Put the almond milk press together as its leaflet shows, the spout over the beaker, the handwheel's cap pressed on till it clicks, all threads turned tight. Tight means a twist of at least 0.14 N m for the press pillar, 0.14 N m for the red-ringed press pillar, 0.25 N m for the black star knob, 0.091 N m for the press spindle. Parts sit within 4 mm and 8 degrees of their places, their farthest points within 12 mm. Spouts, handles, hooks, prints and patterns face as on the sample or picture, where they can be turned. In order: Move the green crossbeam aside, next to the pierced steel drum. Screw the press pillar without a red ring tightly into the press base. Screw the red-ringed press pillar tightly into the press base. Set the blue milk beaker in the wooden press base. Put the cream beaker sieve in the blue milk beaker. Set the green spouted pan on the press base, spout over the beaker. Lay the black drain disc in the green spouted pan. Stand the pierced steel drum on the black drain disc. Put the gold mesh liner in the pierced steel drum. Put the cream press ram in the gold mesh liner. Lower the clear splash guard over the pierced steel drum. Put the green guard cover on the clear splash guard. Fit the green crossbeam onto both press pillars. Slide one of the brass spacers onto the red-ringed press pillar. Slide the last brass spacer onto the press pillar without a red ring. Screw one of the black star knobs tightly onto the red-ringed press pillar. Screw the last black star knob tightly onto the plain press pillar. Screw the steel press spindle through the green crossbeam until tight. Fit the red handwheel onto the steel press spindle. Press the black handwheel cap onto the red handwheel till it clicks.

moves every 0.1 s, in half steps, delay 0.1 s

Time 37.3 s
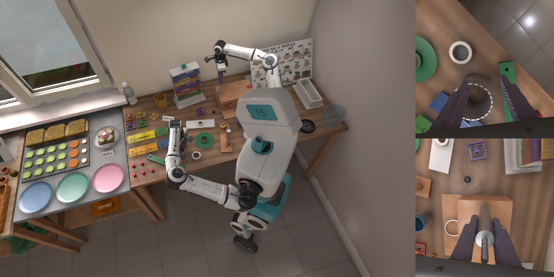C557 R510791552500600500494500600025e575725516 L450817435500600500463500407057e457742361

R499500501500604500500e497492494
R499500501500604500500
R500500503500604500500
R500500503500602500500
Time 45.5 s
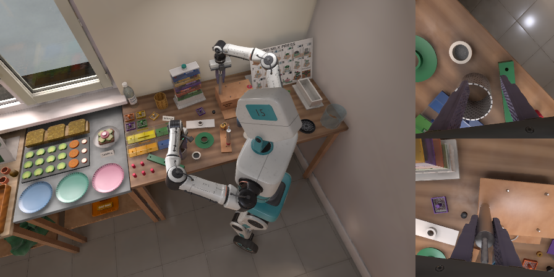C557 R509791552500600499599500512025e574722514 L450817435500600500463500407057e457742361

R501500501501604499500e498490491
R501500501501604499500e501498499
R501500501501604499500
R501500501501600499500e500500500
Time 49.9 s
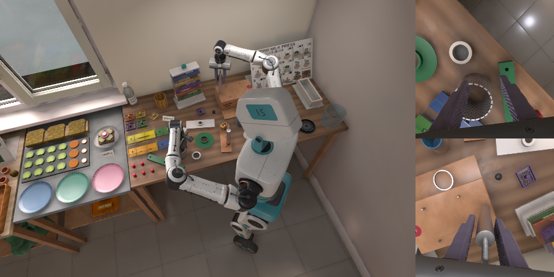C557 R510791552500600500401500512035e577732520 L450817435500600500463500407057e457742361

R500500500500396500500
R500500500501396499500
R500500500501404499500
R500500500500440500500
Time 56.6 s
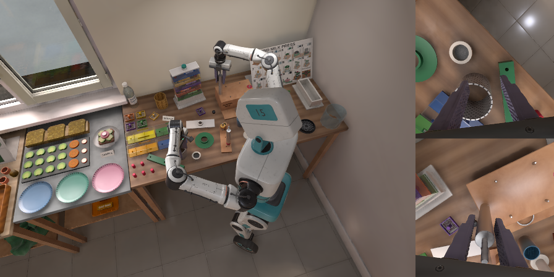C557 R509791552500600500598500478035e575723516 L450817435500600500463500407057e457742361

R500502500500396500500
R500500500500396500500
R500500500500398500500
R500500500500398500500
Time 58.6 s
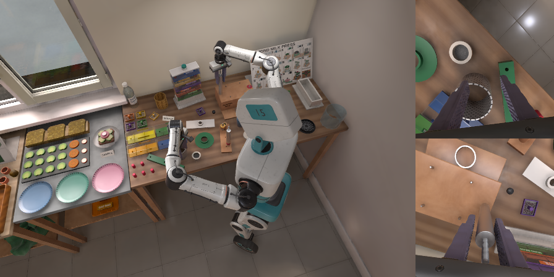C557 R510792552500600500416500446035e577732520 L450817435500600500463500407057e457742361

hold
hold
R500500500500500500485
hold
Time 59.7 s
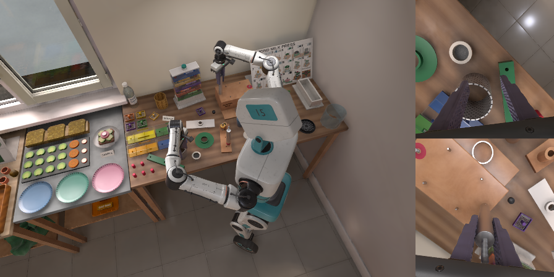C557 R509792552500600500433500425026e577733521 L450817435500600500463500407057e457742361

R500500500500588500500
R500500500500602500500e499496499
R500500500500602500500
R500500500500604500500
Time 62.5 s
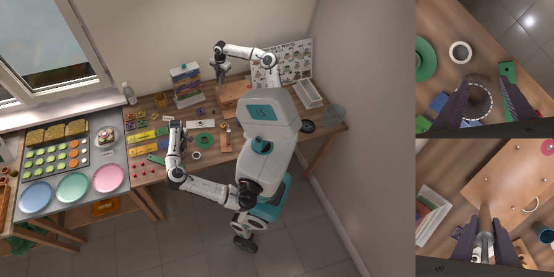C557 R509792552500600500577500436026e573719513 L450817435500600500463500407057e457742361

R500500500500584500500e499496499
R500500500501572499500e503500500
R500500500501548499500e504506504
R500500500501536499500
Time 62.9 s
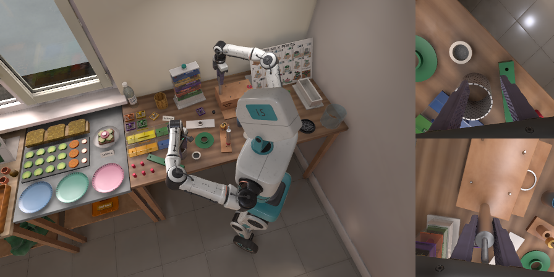C557 R509792552500600500536500407026e573720513 L450817435500600500463500407057e457742361

R500500500501534499500
R500500500500534500500
R500500500500538500500
R500500500501564499500
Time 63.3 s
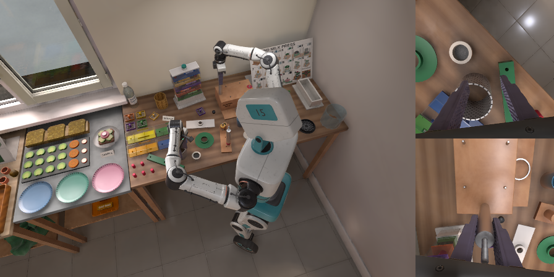C557 R509792552500600500506500400026e573719513 L450817435500600500463500407057e457742361

R500500500500582500500
R500500500500558500500
hold
hold
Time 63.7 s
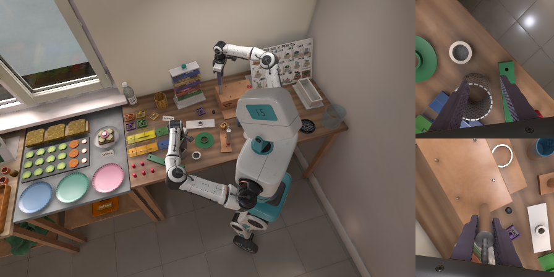C557 R509792552500600500466500406026e572717511 L450817435500600500463500407057e457742361

hold
R500500500500500500510
hold
hold
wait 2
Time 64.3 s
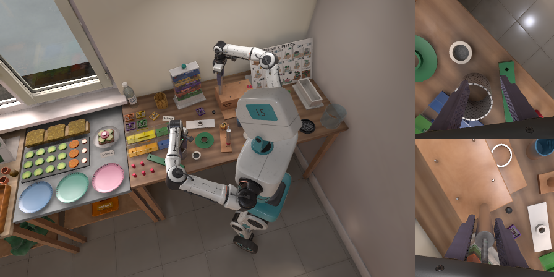C557 R509792552500600500466500406036e572717511 L450817435500600500463500407057e457742361

hold
R500500500500476500500e504510507
R500500500501434499500
R501502501500406500500
R500500500500398500500
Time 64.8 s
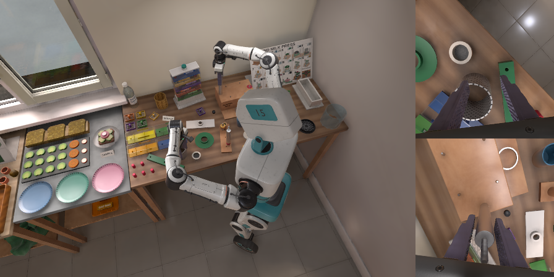C557 R509792552500600500488500401036e573718512 L450817435500600500463500407057e457742361

R500500500500398500500
R500500500500396500500e507516513
R500500500500396500500
R500500500500396500500
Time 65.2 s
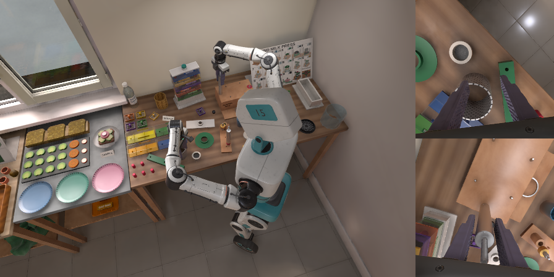C557 R509792552500600500561500421036e574722514 L450816435500600500463500407057e457742361

R500500500500396500500
R500500500500396500500e507516510
R500502500500396500500
R500500500500396500500
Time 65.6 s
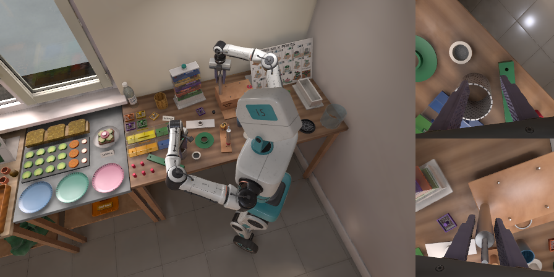C557 R509792552500600500599500488036e575724516 L450816435500600500463500407057e457742361

R500500500501396501500
R500500500501398501500
R500500500500398500500e504516507
R500500500500396500500
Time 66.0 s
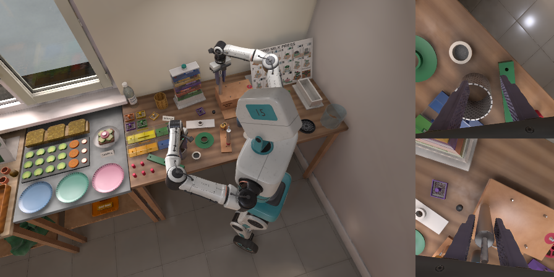C557 R509792552500600500579500561036e576726518 L450817435500600500463500407057e456742361

R500500500500396500500
R500500500500396500500
R500500500500396500500
R500500500501396499500e500512506
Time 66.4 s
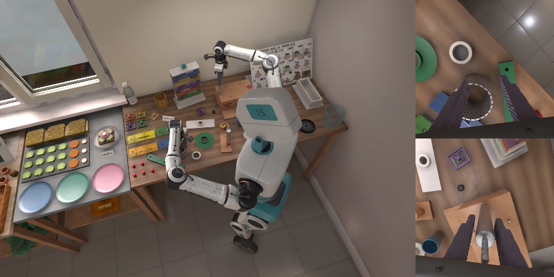C557 R509792552500600500512500599036e577729519 L450816435500600500463500407057e457742361

R500500500500396500500
R500500500500396500500
R500500500500396500500
R500500500500396500500
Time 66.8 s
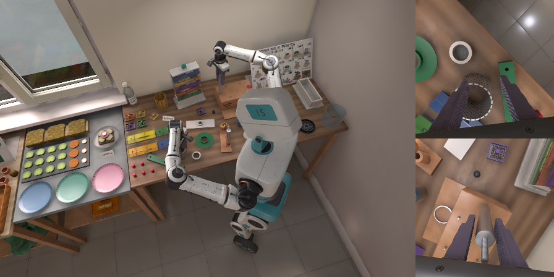C557 R509792552500600500438500579036e577731520 L450817435500600500463500407057e457742361

R500500500500398500500
R500500500501396499500
R500500500501396499500
R500500500500396500500
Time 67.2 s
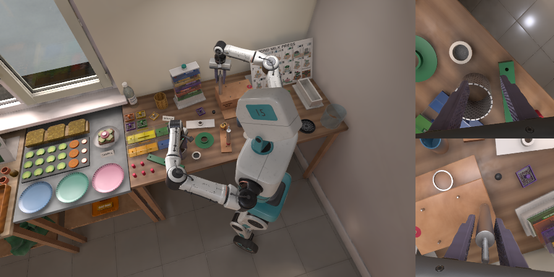C557 R510792552500600500401500512036e577732520 L450816435500600500463500407057e457742361

R500500500500396500500
R500500500500396500500
R500500500500420500500
R500500500500462500500
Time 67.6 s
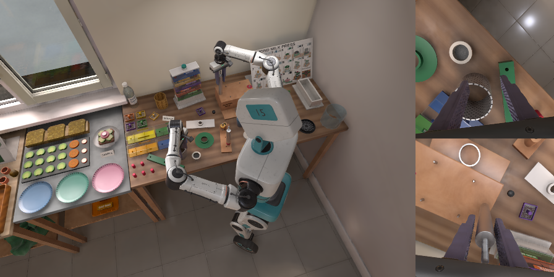C557 R509792552500600500421500438036e577733520 L450816435500600500463500407057e457742361

hold
hold
R500500500501500499485
hold
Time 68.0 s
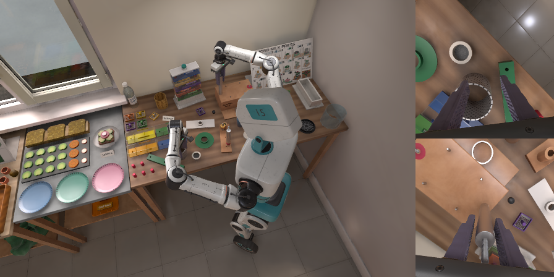C557 R509792552499600500433500426036e577733521 L450817435500600500463500407057e457742361

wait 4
R500500500500500500493
hold
hold
R500500500500544500500
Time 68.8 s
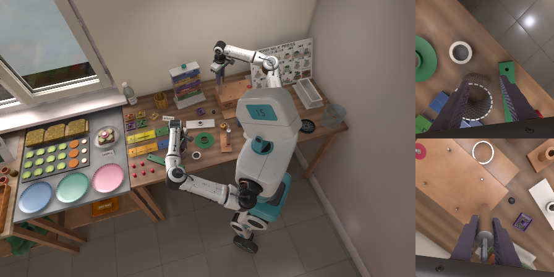C557 R509792552500600500433500426026e577733520 L450817435500600500463500407057e457742361

R500500500499588501500e500498500
R500500500499602501500
R500500500499604501500
R500500500499604501500
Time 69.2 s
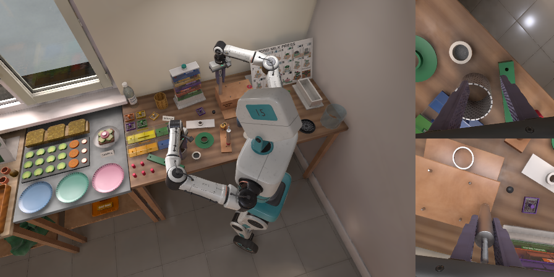C557 R510792552500600500405500468026e577732520 L450816435500600500463500407057e457742361

R500500500499604501500e500494497
R500500500499604501500
R500500500499604501500
R500500500500604500500e500496497
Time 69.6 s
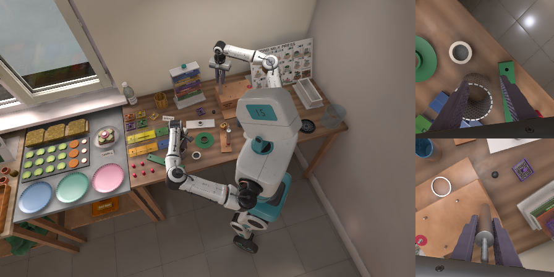C557 R509792552500600500411500545026e576730519 L450817435500600500463500407057e457742361

R500500500501604501500
R500500500500604503500
R500502500501604501500
R500502500501604501500
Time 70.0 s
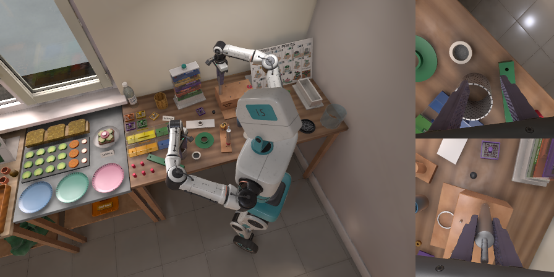C557 R509792552500600500469500595026e576728518 L450817435500600500463500407057e457742361

R500502500501604501500e503494497
R500500500501604501500
R500500500501604501500
R500500500501604501500
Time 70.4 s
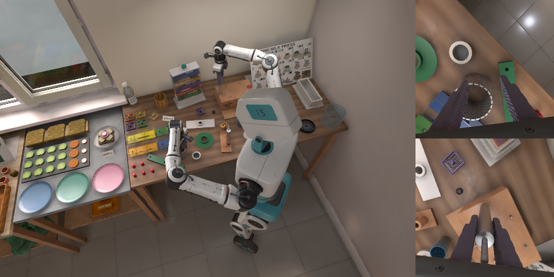C557 R509792552500600500545500589026e576726517 L450817435500600500463500407057e457742361

R500500500501604501500
R500500500501604501500e499490496
R500502500500604500500
R500502500500604500500
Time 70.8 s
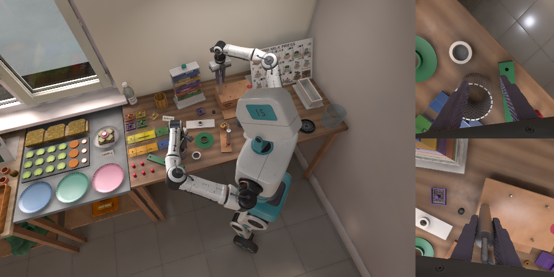C557 R509792552500600499595500531026e575723516 L450817435500600500463500407057e457742361

R500502500501604499500
R500502500501604499500
R500502500500604500500e497492494
R500500500500604500500e501502501
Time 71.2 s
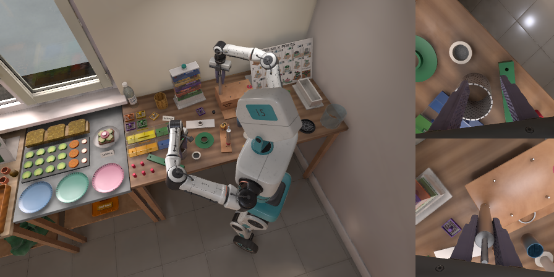C557 R509792552500600500589500454026e573720513 L450816435500600500463500407057e457742361

R500500500501604499500
R500500500500604500500e499498499
R500500500500604500500e499500501
R500502500500604500500
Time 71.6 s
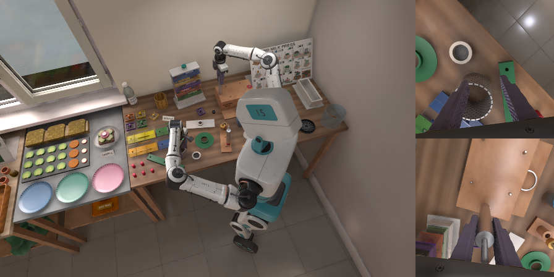C557 R509792552500600500531500405026e573719513 L450817435500600500463500407057e457742361

R500500500500500500500
hold
hold
hold
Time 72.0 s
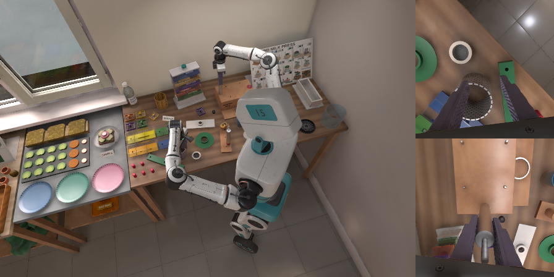C557 R509792552500600500512500401026e573719513 L450817435500600500463500407057e457742361

hold
R500500500500498500510
hold
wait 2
R501500499500500500500
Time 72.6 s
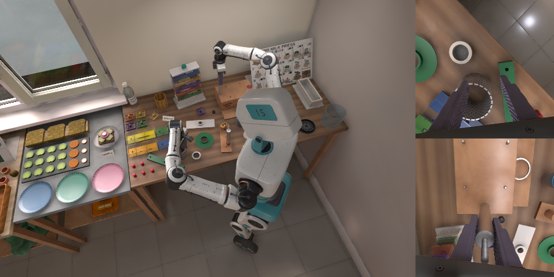C557 R509792552500600500513500401033e573719513 L450817435500600500463500407057e457742361

hold
hold
R499500501500472500500
R500500500500426500500
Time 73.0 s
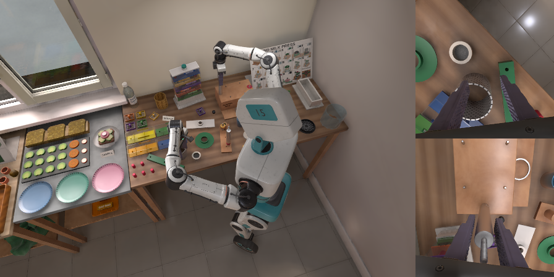C557 R509792552500600500516500401035e573719513 L450817435500600500463500407057e457742361

R501500501500398500500
R501500501500392500500
R500500500500390500500e507520513
R500502500500390500500
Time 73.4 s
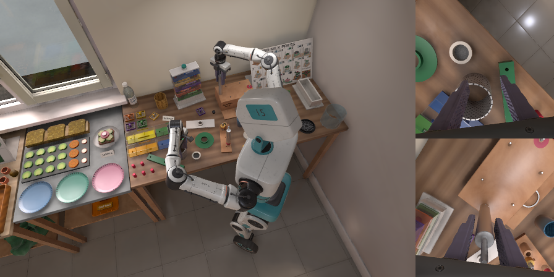C557 R509792552500600500578500438035e574722514 L450816435500600500463500407057e457742361

R501502501500390500500
R500500500500392500500
R500500500501420501500
R500500500501464501500
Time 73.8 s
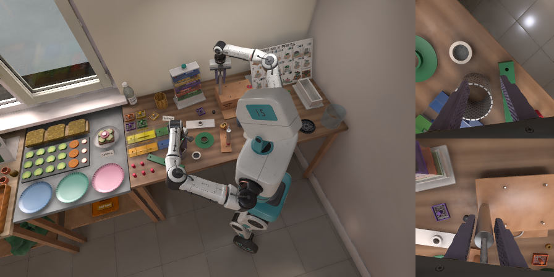C557 R510792552500600500599500513035e575725517 L450817435500600500463500407057e457742361

R500500500500492500500
R500500500500500500484
hold
hold
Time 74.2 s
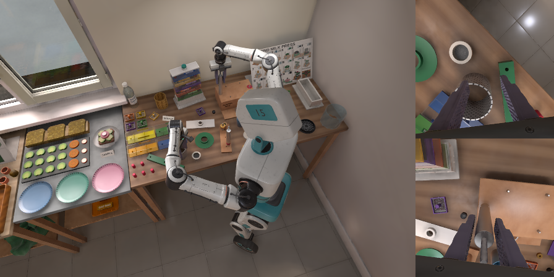C557 R510792552500600500598500522035e576725517 L450817435500600500463500407057e457742361

hold
hold
hold
R501498501500514500500
R501500501500526500490
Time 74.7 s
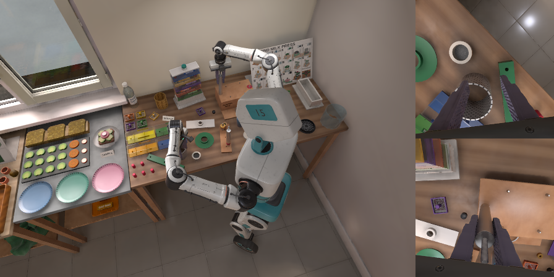C557 R509792552500600500598500520026e576725517 L450817435500600500463500407057e457742361

R501500501500532500500
R501500501500534500500e499502501
R500500500500534500500
R501500501500532500500
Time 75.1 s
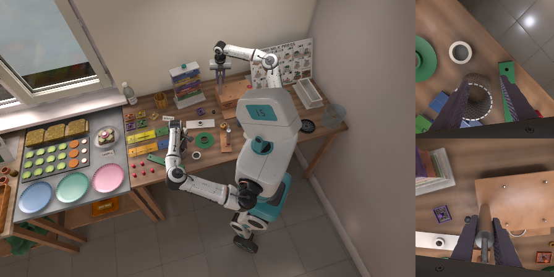C557 R509792552500600500600500498026e576725517 L450817435500600500463500407057e457742361

R500500500500536500500
R500500500500538500500
R501500501499538501500
R501500501499538501500
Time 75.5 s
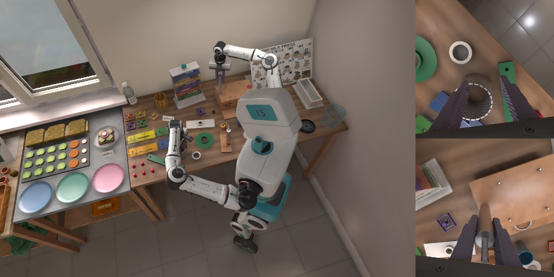C557 R509792552500600500597500477026e575724516 L450817435500600500463500407057e457742361

R501500501500526500500
R501500501500514500500
hold
hold
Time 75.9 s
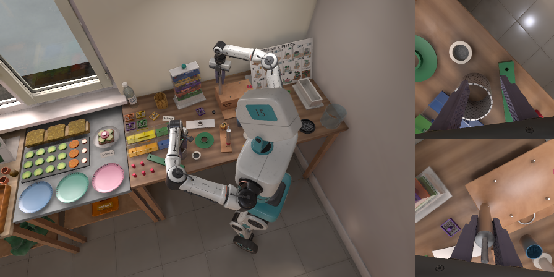C557 R509792552500600500594500465026e575724516 L450817435500600500463500407057e457742361

R501500501500504500515
hold
hold
hold
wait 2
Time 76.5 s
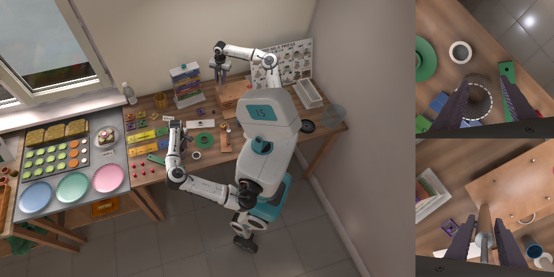C557 R510792553500600500593500464041e575724516 L450817435500600500463500407057e457742361

hold
hold
R500482500
R500462500
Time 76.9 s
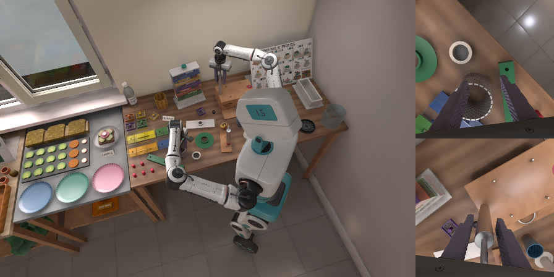C557 R510792552500600500593500463041e575723516 L450817435500600500463500407057e457742361

R499448499
R499440499
R499432499
R500428500
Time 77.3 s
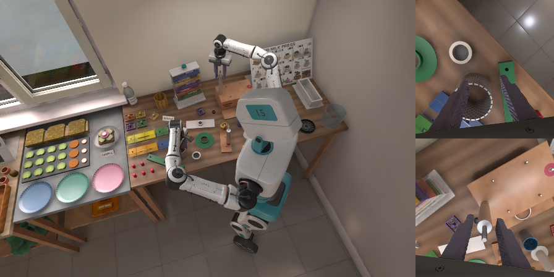C557 R510780552500600500593500463041e574720513 L450817435500600500463500407057e457742361

R500424500
R500424494500496500500e478486485
R504440469500480500500
R508460441500460500500
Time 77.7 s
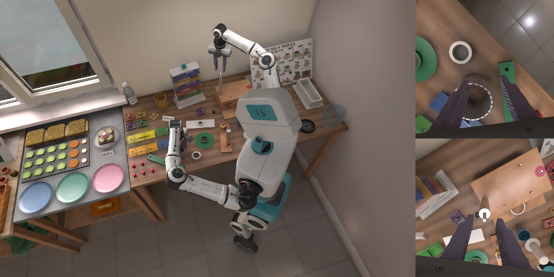C557 R510763550500600500595500469041e570715509 L450817435500600500463500407057e457742361

R511482417500442500500
R510498404500434500500
R511510400499430499500
R513516399499430499504e542504507
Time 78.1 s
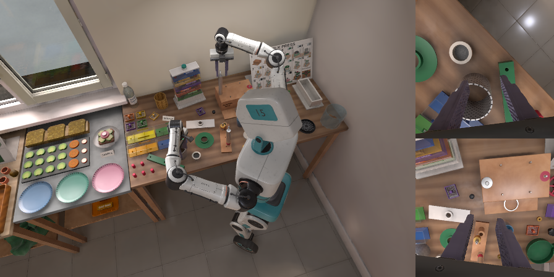C557 R512760533500600501600500509041e579712508 L450817435500600500463500407057e457742361

R511520397499430499500e535510509
R510520399497428500500
R510520399497428500500
R511520397497430500500
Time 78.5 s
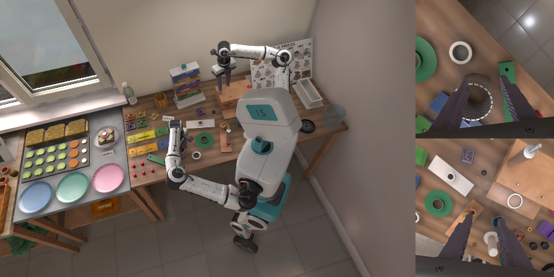C557 R514764510500600501580500560045e587713509 L450817435500600500463500407057e457742361

R511522397497430500500
R511524397499430499500e494502503
R511524397499428499500
R511526397497428500500
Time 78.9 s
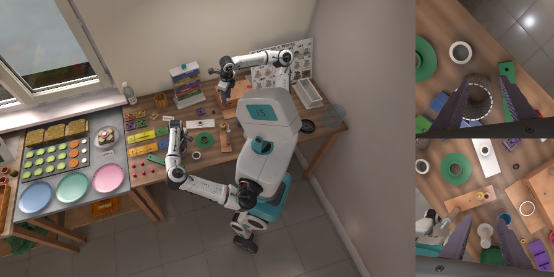C557 R517770485500600501532499595045e587712508 L450816435500600500463500407057e457742361

R510530399497430500500
R510536401496434498500
R508546417496444498500e462500497
R505552438497458500500e466506501
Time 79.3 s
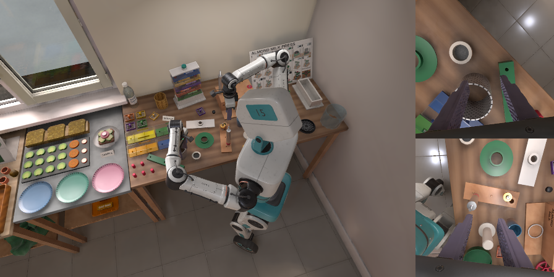C557 R519778465500600501483499599045e581710507 L450817435500600500463500407057e457742361

R501548466497476500500
R500538489
R501522499
R500506500
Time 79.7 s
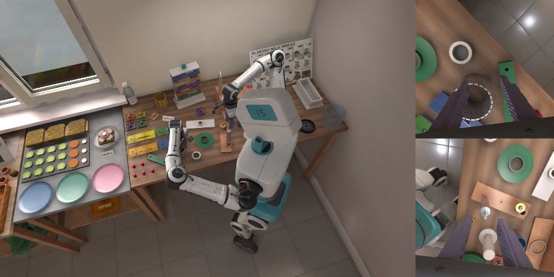C557 R519785461501600500473500596045e578711507 L450817435500600500463500407057e457742361

hold
hold
R497522500
R497544500
R497554500
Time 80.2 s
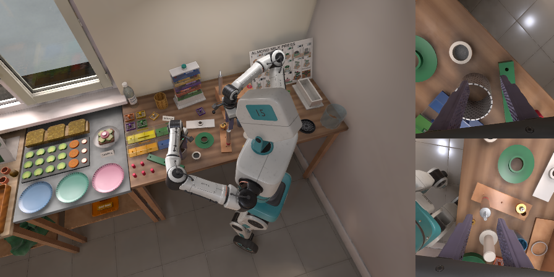C557 R519787461500600500473500596045e577712507 L450816435500600500463500407057e457742361

R497554500e483514511
R500556500e483516511
R500556500e483514508
R500556500e480512505
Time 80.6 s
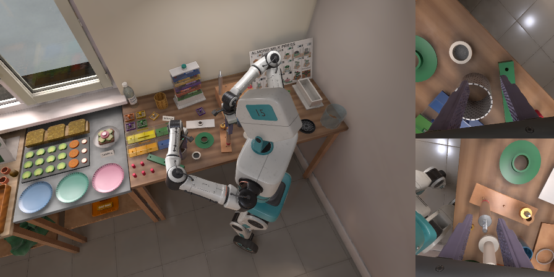C557 R519800460501600500473500596045e573714509 L450816435500600500463500407057e457742361

R500554500e480512505
R500550500e480512505
R500540500
R500522500
